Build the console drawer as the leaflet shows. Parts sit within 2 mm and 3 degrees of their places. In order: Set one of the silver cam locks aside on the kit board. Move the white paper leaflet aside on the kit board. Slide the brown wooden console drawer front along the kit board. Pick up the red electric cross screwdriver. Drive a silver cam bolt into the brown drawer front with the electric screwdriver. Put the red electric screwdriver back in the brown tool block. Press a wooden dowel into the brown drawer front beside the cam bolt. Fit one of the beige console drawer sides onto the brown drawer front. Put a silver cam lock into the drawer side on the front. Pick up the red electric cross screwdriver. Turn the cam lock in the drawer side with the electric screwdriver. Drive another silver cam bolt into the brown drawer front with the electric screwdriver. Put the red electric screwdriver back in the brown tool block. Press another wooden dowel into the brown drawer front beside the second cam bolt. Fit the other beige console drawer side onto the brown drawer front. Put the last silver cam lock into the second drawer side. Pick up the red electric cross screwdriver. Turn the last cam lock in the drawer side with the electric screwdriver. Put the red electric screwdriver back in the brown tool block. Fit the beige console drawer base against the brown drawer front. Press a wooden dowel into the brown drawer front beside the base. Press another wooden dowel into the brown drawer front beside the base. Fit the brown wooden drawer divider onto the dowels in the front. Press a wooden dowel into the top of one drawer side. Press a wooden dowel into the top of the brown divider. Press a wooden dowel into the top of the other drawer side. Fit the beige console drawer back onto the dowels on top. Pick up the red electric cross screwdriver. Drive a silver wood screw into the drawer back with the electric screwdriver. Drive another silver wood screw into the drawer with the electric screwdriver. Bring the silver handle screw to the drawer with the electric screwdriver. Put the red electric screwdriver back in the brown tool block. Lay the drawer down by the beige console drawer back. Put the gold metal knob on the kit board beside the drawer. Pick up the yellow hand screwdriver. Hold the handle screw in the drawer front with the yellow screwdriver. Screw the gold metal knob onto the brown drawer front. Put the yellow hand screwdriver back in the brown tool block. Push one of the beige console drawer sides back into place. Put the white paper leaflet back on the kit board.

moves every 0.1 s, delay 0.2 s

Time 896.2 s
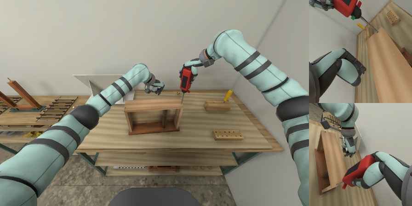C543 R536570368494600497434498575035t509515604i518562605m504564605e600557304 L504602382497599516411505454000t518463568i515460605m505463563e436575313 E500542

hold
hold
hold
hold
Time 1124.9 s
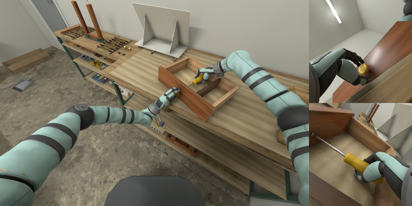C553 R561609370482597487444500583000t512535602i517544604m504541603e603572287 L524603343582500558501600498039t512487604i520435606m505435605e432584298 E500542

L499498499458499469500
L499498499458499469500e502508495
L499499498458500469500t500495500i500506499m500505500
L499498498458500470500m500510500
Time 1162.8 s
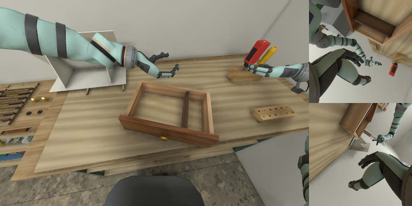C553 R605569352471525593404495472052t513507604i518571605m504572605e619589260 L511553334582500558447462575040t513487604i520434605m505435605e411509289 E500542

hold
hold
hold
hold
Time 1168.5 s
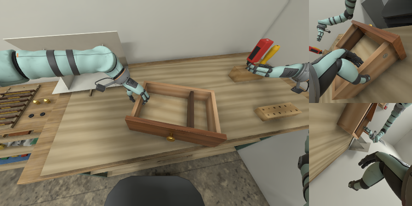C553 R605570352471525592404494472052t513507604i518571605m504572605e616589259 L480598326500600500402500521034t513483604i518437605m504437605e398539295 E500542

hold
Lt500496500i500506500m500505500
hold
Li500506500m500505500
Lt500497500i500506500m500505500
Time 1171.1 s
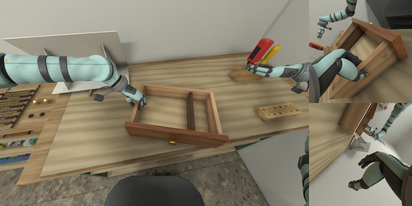C553 R605570352471525592404494472052t513507604i518571605m504572605e616589259 L479599317500600501400500508008t512473604i518453606m505451605e393533289 E500542

L501499467499489500500
L502499468499490500500
L503499470499491500500
L503499474500493500500
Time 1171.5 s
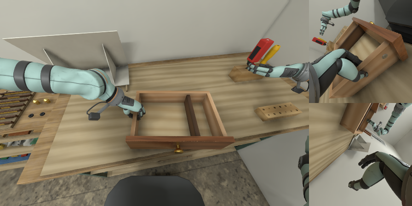C553 R605570352471525592404494472052t513507604i518571605m504572605e616589259 L479599306500600501400500493008t512473604i518453606m505451605e391528286 E500542

L502499483500496500500e504495501
hold
Lt508464479
hold
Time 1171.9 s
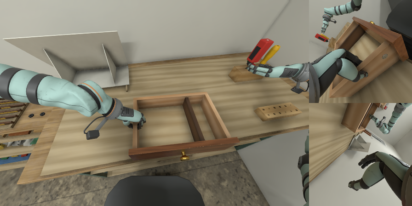C553 R605570352471525592404494472052t513507604i518571605m504572605e616590259 L480599297500600501402500483008t512473604i518453606m505451605e391526285 E500542

L500499499500500500500
hold
hold
hold
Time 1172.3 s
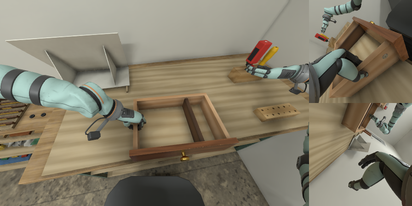C553 R605571353471525592404494472052t513507604i518571605m504572605e616590260 L480600297500600501402500483008t513473604i518453606m505451605e391526286 E500542

L500499499
hold
hold
hold
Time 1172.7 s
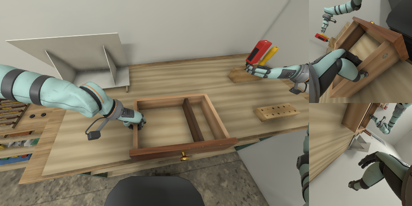C553 R605571353471525592404494472052t513507604i518571605m504572605e616590260 L480600298500600501402500483008t513473604i518453606m505451605e391526286 E500542

Lt507465481i497525486m499512494
Lt503482494i498513495m499506498
Lt500501500i500499500m501500500
Lm501499500
Lt501501500i501498500m501498500
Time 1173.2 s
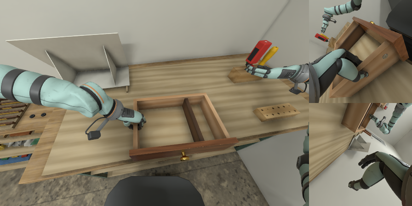C552 R605571353471525592404494472052t513507604i518571605m504572605e616590260 L480600298500600500402500483010t512474604i518453606m503451605e391526286 E500542

L499499499t501501500i500498500m500498500
Lt500502500i500497500m501497500
Lt500507500i500489500m500491500
Lt500511500i500485500m499487500
Lt500508500i500488499
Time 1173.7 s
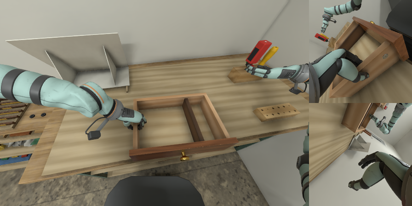C552 R605571353471525592404494472052t513507604i518571605m504572605e616590260 L480600298500600501402500483015t513477604i518450606m505449605e391526286 E500542

Lt500504500
hold
hold
Li499500500
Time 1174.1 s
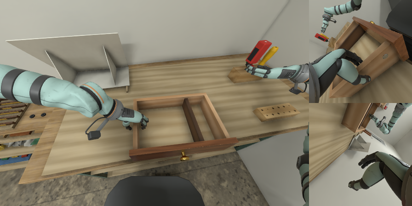C552 R605571353471525592404494472052t513507604i518571605m504572605e616590260 L480600298500600501402500483037t512486604i518436605m504436605e391526286 E500542

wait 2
L499485498
L499470497t500501500i500499500m500499500
L497459499500498500500
L493455504501495499500
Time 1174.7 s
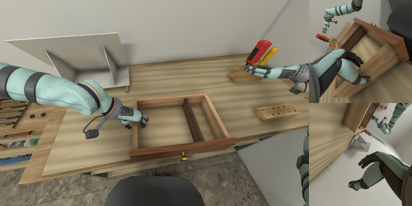C553 R605571353471525592404494472052t513507604i518571605m504572605e616590260 L480596297500600501402500482038t512486605i517436605m504436605e391524285 E500542

L483463513503491498500
L474476521504486497500
L471482525505483496500
L471483526506483496500
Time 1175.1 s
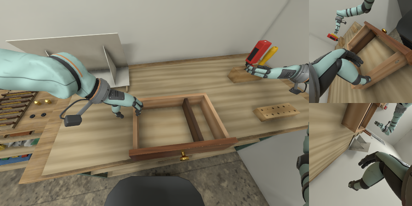C552 R605571353471525592404494472052t513507604i518571605m504572605e615590260 L474578303502600505405503469039t512487605i517435605m504435605e383517272 E500542

L471482526506483496500
L471482525505482497500
L472483525505483497500
L472483525506483497500
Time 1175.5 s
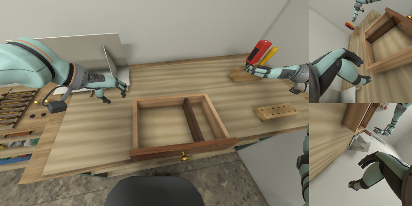C552 R605571353471525592404494472052t513507604i518571605m504572605e616590260 L463572314506599513415511449039t512487605i517435605m504435605e377518263 E500542

L471483525506483497500
L471482525506483496500
L472483525506483496500
L472483525506482497500
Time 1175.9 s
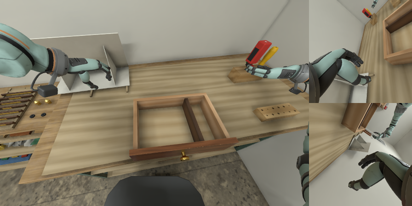C552 R605571353471525592404494472052t513507604i518571605m504572605e616590260 L450565326506597522432520430039t512487605i517435605m504435605e373520256 E500542

L472482525506482497500
L472482525506483497500
L472483525506483497500e502496501
L472483525506483496500
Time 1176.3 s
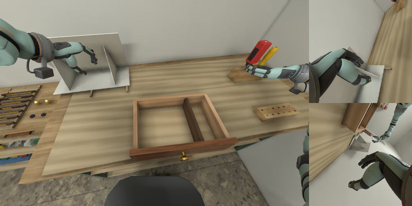C552 R605571353471525592404494472052t513507604i518571605m504572605e616590260 L438557338505595531454530417039t512487605i517435605m504435605e372520253 E500542

L473482525506483496500
L473482524505483497500
L473482525506482497500
L473483525506482497500
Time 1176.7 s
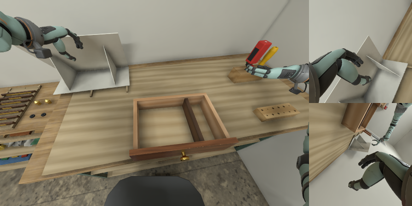C552 R605571353471525592404494472052t513507604i518571605m504572605e616590260 L424549351500592540482540410039t512487605i517435605m504435605e373519254 E500542

L473483525506483497500
L474484524506484497500
L479487519505487497500
L486490513503491498500
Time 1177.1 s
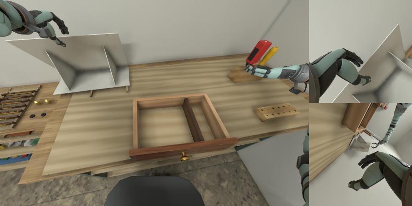C552 R605571353471525592404494472052t513507604i518571605m504572605e616590260 L413543361494588546504547412039t512487605i517435605m504435605e375518257 E500542

L493493506502495500500
hold
L500498499
hold
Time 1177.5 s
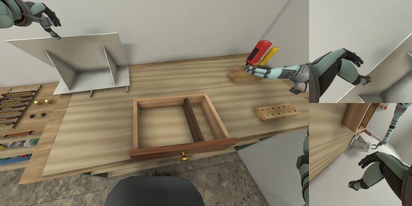C553 R605571353471525592404494472052t513507604i518571605m504572605e616590260 L408540367491587549516550415039t512487605i517435605m504435605e376518261 E500542

L500501500t500497500i500502500m500503500
L499508504t501496500m500502500
L497515509t501485498i500509499m500505499
L496519512t500496500i500504500m500504500
L497520512t500496500i500504500m500505500
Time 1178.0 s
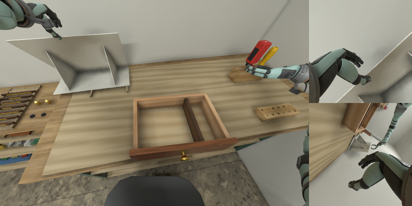C552 R605571353471525592404494472052t513507604i518571605m504572605e616590260 L408541368491587549515550415036t513485605i517436605m504437605e377518262 E500542

L498516509i500503501m500504501
L498511506t501488497i500508499m500503499e504501508
L499506502t500499500i500501500m500502500
Li500499500
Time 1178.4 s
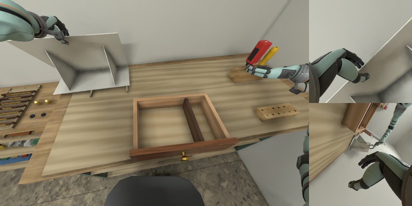C553 R605571353471525592404494472052t513507604i518571605m504572605e616590260 L407551373491587549515550415023t513478604i517442605m504442606e378520266 E500542

hold
Li500499500
Lt500499500i500502500m500503500
Lt500496500i500504500m500505500
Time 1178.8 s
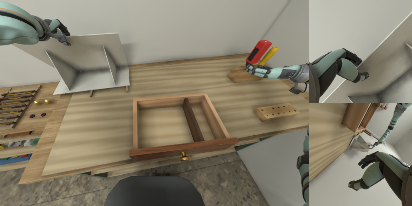C552 R605571353471525592404494472052t513507604i518571605m504572605e616590260 L407552374491587549515550415021t513477604i517443605m504444605e378520267 E500542

Li500504500m500505500
Lt500496500i500504500m500505500
Lt500497500i500504500m500505500
Lt500497500i500504500m500505500
Lt500497500i500505500m500505500
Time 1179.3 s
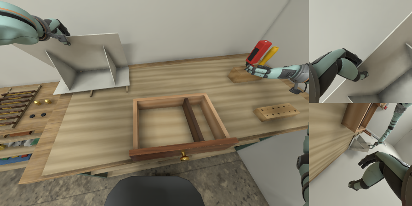C552 R605571353471525592404494472052t513507604i518571605m504572605e616590260 L407552374491587549515550415011t513473604i517448605m504450605e378520267 E500542

Lt500496500i500505500m500505500
Li500505500m500505499
Lt500496500i500505500m500500499
Lt500496500i500505500
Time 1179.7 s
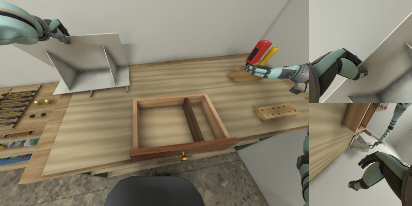C553 R605571353471525592404494472052t513507604i518571605m504572605e616590260 L407552374491587549515550415003t513469604i517453605m504454606e378520267 E500542

L500499499500500499500t500494498i500505498m500504498
Lt502478489i499516491m500511495
L499499499t505465477i498525484m501516492
Lt507462472i498527482m501516491
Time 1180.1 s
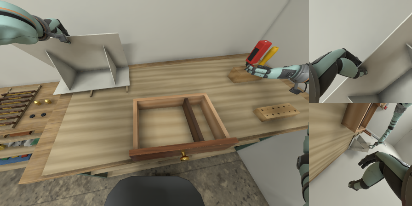C552 R605571353471525592404494472052t513507604i518571605m504572605e616590260 L407552374491587549516550415000t513467604i518455606m504455605e378520267 E500542

Lt507462473
hold
L499498500499500500500
L497493510495500499500
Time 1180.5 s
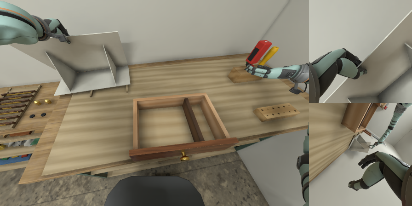C553 R605571353471525592404494472052t513507604i518571605m504572605e616590260 L407552374491587549516550415000t513466604i517457605m503457605e378520267 E500542

L495488522490500498500
L495485528488500498500
L496482529488500498500
L496480527488500498500
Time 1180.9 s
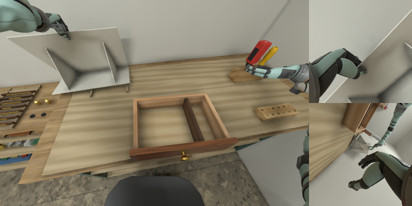C553 R605571353471525592404494472052t513507604i518571605m504572605e616590260 L405549382493593537517538409000t513466604i517457605m503457605e385518274 E500542

L497480522489500498500
L500480509492500498500
L503480496494500499500
L509483488
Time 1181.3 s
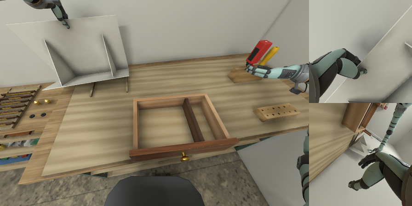C553 R605571353471525592404494472052t513507604i518571605m504572605e616590259 L403543391496597522517523404000t514465603i518457605m503457605e395517285 E500542

L518487485
L527492489e505490497
L534496493500501500500e510491502
L538498496e513493505
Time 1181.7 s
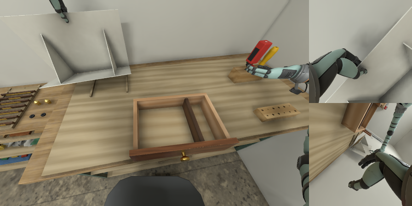C553 R605571353471525592404494472052t513507604i518571605m504572605e616590260 L409537387497598519518519403000t514466604i517457605m503457605e397514285 E500542

L538498496
L537498495
L536497495500501499500
L537497495
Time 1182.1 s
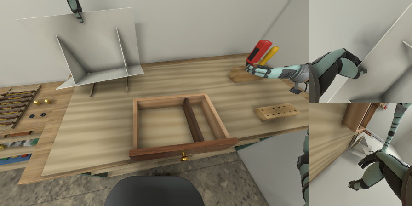C553 R605571353471525592404494472052t513507604i518571605m504572605e616590259 L428537385497598519517519403000t514466604i517457605m503457605e403509286 E500542

L537497495
L537498495500501500500
L536498496e523495508
L536497496e525494508
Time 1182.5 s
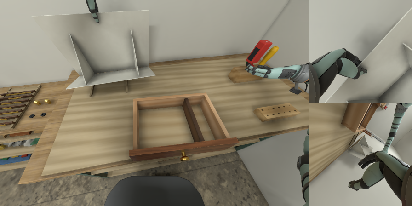C553 R605571353471525592404494472052t513507604i518571605m504572605e616590260 L444537384497598519516519403000t514466604i517457605m503457605e410507289 E500542

L537497495
L536497495500501499500
L536498495
L536498495
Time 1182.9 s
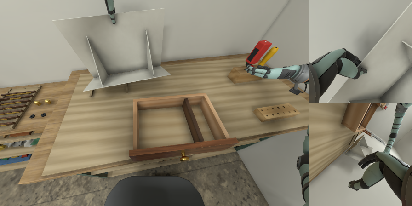C552 R605571353471525592404494472052t513507604i518571605m504572605e615590260 L461537383497598519515519403000t514466604i517457605m503457605e420505292 E500542

L536498495
L536497495500501500500t504463473m501513492
L536497495
L536497496e535503504
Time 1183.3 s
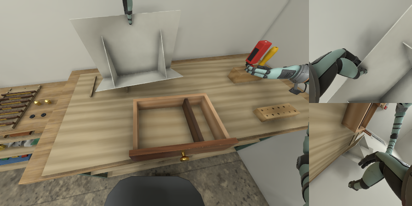C552 R605571353471525592404494472052t513507604i518571605m504572605e615590260 L476537382498598519514519403000t514466604i517457605m503457605e429505293 E500542

L536498496e536504502
L536497495501501500500
L535497495
L535498495
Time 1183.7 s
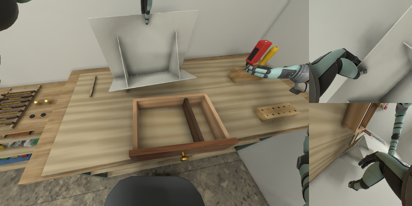C553 R605571353471525592404494472052t513507604i518571605m504572605e615590259 L492537380497598518514519403000t513466603i517457605m503457605e442505295 E500542

L535499495
L531501494500501499500
L525504494
L514509494
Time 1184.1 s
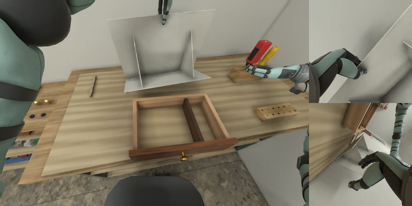C553 R605571353471525592404494472052t513507604i518571605m504572605e615590260 L510537379498598518513519403000t513466603i517457605m503457605e461511294 E500542

L505512493
L500508494
hold
hold
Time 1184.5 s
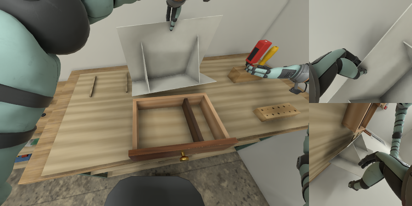C553 R605571353471525592404494472052t513507604i518571605m504572605e615590260 L514542377498598519512519403000t513466603i517457605m503457605e463512294 E500542

hold
hold
hold
L497498498500500500500
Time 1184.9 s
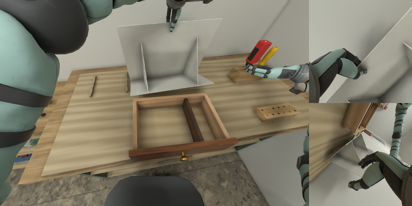C553 R605571353471525592404494472052t513507604i518571605m504572605e615590260 L514542377498598519512519403000t513466603i517457605m503457605e463512295 E500542

L497497497
hold
hold
L498498498
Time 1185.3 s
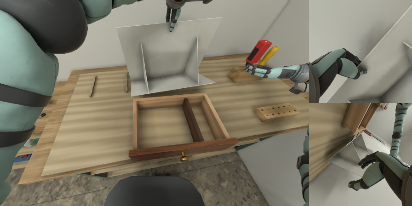C553 R605571353471525592404494472052t513507604i518571605m504572605e615590260 L514542377498598519512519403000t513466603i517457605m503457605e462512295 E500542

hold
L498501496501502500500
L498506492504506500500e484491500
L498509488505507500500
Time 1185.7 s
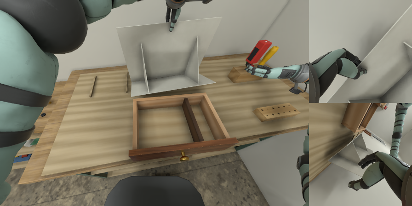C553 R605571353471525592404494472052t513507604i518571605m504572605e615590260 L514543377498598519511519403000t513466603i517457605m503457605e461511295 E500542

L499509485505504500500
L500506484505501501500
L501503483505500501500
L501503483506500500500
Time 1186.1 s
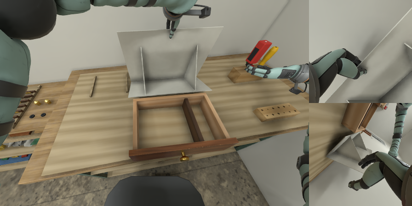C553 R605571353471525592404494472052t513507604i518571605m504572605e615590260 L514547373499596527505527404000t513466603i517457605m503457605e455507294 E500542

L500503483506500500500
L500503483506500501500
L501504483506500501500
L501505483506500501500
